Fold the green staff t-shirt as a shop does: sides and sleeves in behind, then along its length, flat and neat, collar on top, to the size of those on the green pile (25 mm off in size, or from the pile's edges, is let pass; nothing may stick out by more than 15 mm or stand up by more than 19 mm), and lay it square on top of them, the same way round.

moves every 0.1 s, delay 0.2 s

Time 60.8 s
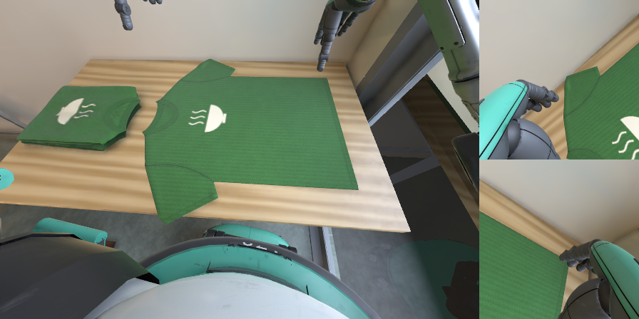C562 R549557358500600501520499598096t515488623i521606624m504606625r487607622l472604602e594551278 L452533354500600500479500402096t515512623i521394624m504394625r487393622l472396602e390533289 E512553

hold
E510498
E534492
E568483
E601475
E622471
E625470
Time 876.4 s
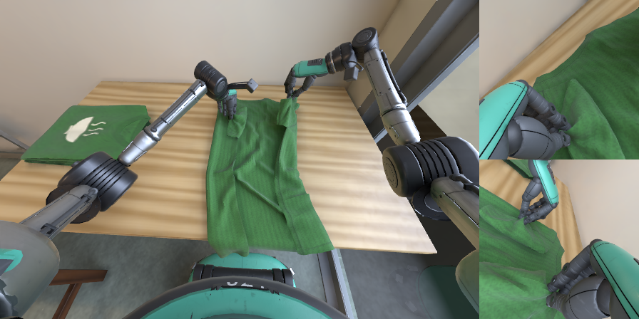C555 R545584380479597514408476531000t515538625i522551626m504549626r488547622l472549610e580560288 L494599373505600499482500402000t513460625i522449626m503449627r488453622l473451610e430573289 E503546

L510490499500500497500
L511490499500500497500
L513491499499500496500
L514492499499500496500
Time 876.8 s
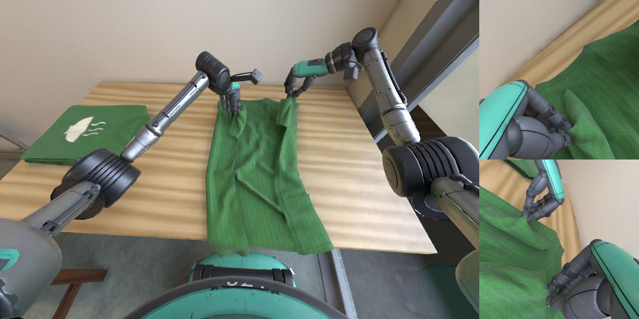C555 R545584380479597514408476531000t515538625i522551626m504549626r488547622l472549610e580560288 L498594373509600499482500402000t513460625i522449626m503449627r488453622l473451610e432572290 E503546

L514494499500500496500
L513495499500500497500
L512497499499500497500
L509498499
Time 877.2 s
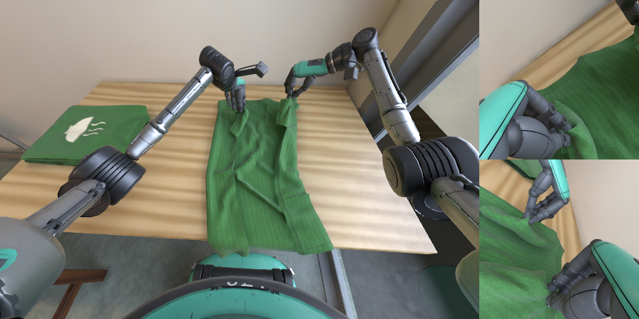C555 R545584380479597514408476531000t515538625i522551626m504549626r488547622l472549610e580560288 L504592372514599498482500402000t513460625i522449626m503449627r488453622l473451610e436571291 E503546

L505499499500500498500
L502499499
hold
hold
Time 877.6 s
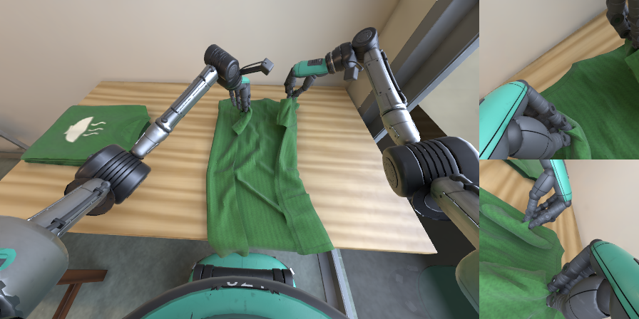C555 R545584380479597514408476531000t515538625i522551626m504549626r488547622l472549610e580560288 L507591372517598497482500402000t513460625i522449626m503449627r488453622l473451610e437571291 E503546

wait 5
R501500500 L503500500500501502500
R502500500 L506500499500502504500
R503499500 L509500499501502505500
R504499500 L510501498501502505500
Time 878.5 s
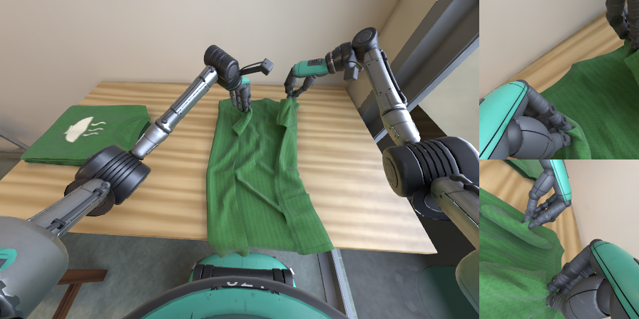C555 R545584380479597514408476531000t515538625i522551626m504549626r488547622l472549610e580560288 L508591372516599497481500402000t513460625i522449626m503449627r488453622l473451610e438571292 E503546

R504499500 L511502498502503505500
R505499500 L511503498502504506500
R505499500 L511505498502504506500
R505499500 L511506498501503507500
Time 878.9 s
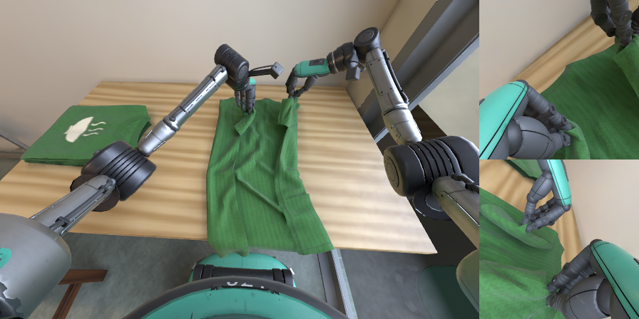C555 R546584380479597514408476531000t515538625i522551626m504549626r488547622l472549610e581560288 L511592371508600498478500403000t513460625i522449626m503449627r488453622l473451610e442569293 E503546

R505499500 L511506498502503507500
R505498500 L510506498502503507500
R505498499 L509508498502504506500
R505499499 L508509498502503506500
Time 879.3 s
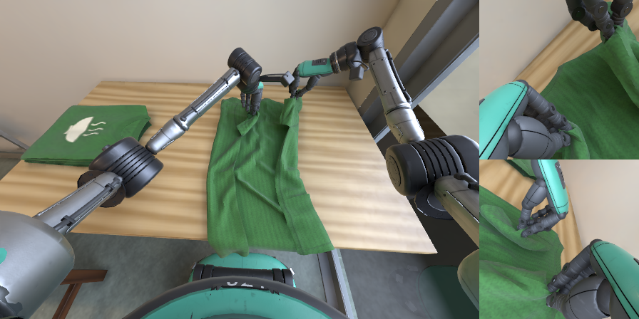C555 R549584380479597514408476531000t515538625i522551626m504549626r488547622l472549610e581559288 L515594371499600501473500404000t513460625i522449626m503449627r488453622l473451610e446568294 E503546

R505500500 L507510498502503506500
R505499500 L507510497502503505500
R504499500 L506511498502503504500
R504499500 L505511498501502504500
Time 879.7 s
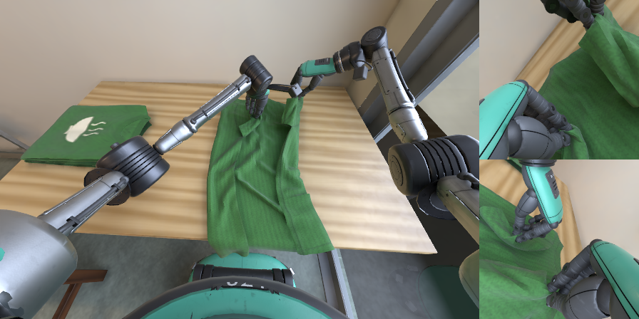C555 R551583380479597514408476531000t515538625i522551626m504549626r488547622l472549610e582559288 L518598370490599503469500405000t513460625i522449626m503449627r488453622l473451610e449568294 E503546

R503499500 L504510498501502504500
L503508498501502503500
R501500499 L501505499
hold
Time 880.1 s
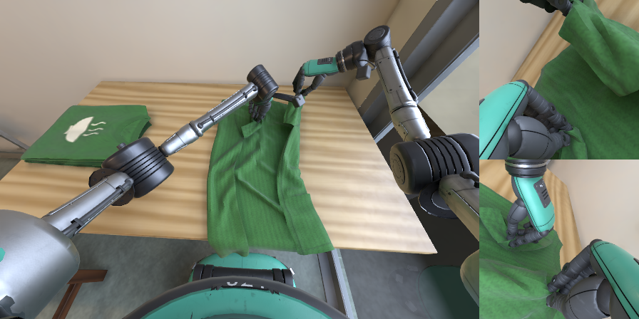C555 R552583380479597514408476531000t515538625i522551626m504549626r488547622l472549610e582558288 L520603369484599506465500406000t513460625i522449626m503449627r488453622l473451610e451568294 E503546

hold
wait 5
L501500500t508456474m502515491r500499500
Lt506469484i498516493m502507495r499494500l499495500
L502499500t503495496i499497499m500491499r499487500l497485501
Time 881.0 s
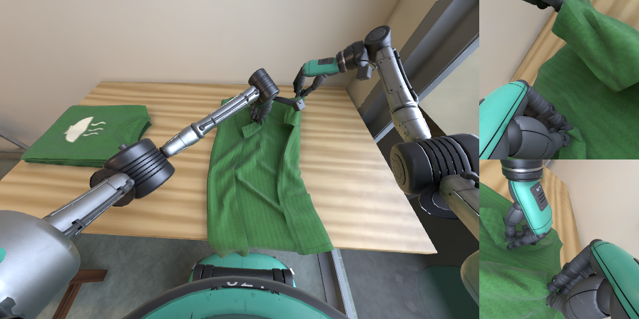C555 R552583380479597514408476531000t515538625i522551626m504549626r488547622l472549610e582558288 L520604369484599506465500406000t513460625i522449626m503449627r488453622l473451610e451568294 E503546

L502498499t502515500i500484501m500484499r499476502l499479500
L502498499t504518500i503482499m500486499r500483500l500485500
L502498499t503521501i502483499m500487499r501489499l501492499
L502497500t501508500i501493499m500494500l501495499
